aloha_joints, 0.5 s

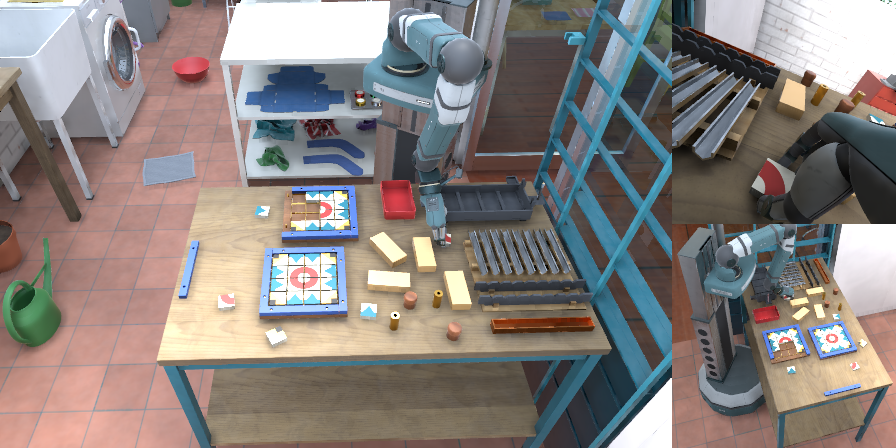R joints -44 72 131 -64 29, 304 278 17, -11 30 -95, 93 36 0, 22, tips 15 20 124, 15 71 126, 7 43 73. Torso joints 818. Base. Camera 1339 546 1067, -61 -37 -70, -52 85 0
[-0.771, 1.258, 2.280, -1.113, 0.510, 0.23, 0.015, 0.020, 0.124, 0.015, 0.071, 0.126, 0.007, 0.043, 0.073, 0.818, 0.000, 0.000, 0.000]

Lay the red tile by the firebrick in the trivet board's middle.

[-0.769, 1.310, 2.286, -1.250, 0.738, 0.08, 0.016, 0.027, 0.124, 0.016, 0.063, 0.125, 0.007, 0.043, 0.067, 0.818, 0.000, 0.000, 0.000]
